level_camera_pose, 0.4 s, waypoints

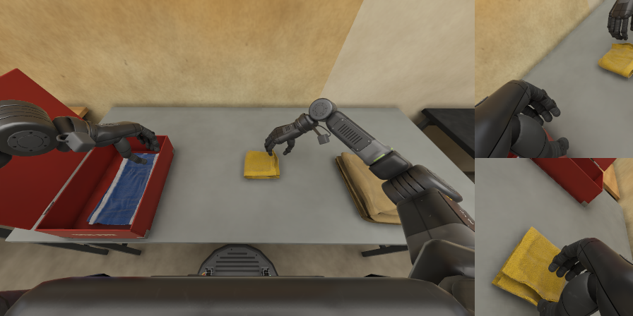R 168 506 410, -1 100 0, -100 -1 0, 42, tips 15 18 124, 21 75 125, 4 75 125, -12 76 121, -28 78 109. L -256 358 285, 19 98 1, -41 9 -91, 32, tips 15 -23 124, 21 -70 126, 4 -70 125, -13 -70 122, -28 -72 110. Base. Head 0 52. Camera 600, 0 80 60, 100 0 0
R542627353499600500400499500042t500500500i500500500m500500500r500500500l500500500 L436589321519598501459509409032t500500500i500500500m500500500r500500500l500500500 B500500500 E500500

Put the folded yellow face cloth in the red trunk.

R516628353513599500401513500042i500501500 L436589321520598501459509409032t500501500
